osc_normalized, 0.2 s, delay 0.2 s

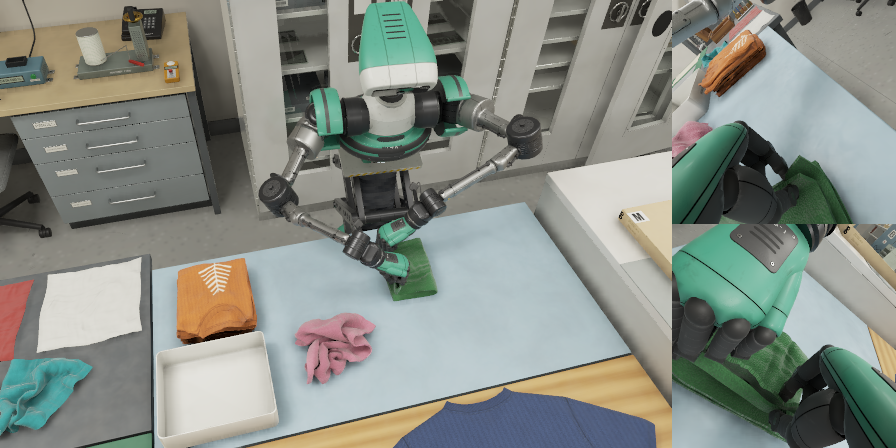R 562 -86 840, 1 7 -100, 1 100 7, 0, tips 16 37 123, 17 56 124, 6 44 66, -9 40 59, -21 40 53. L 444 -80 838, 0 -6 -100, -4 100 -6, 0, tips 16 -38 123, 17 -57 124, 6 -44 64, -10 -41 57, -22 -41 52. Base. Camera 1510 -416 2077, -69 12 -71, 17 98 -1

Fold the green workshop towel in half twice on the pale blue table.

[0.000, 0.007, 0.001, 0.013, 0.005, 0.001, 1.00, 0.000, 0.000, 0.000, 0.000, 0.000, 0.000, 0.000, 0.007, -0.003, -0.003, 0.005, -0.007, 0.000, 0.000, 0.000, 0.001, 0.004, 0.000, -0.010, -0.002, 0.000, 0.99, 0.000, 0.000, 0.000, 0.000, 0.000, 0.000, 0.000, 0.000, 0.000, -0.003, -0.006, -0.006, 0.000, 0.000, 0.000, 0.000, 0.000, 0.000]
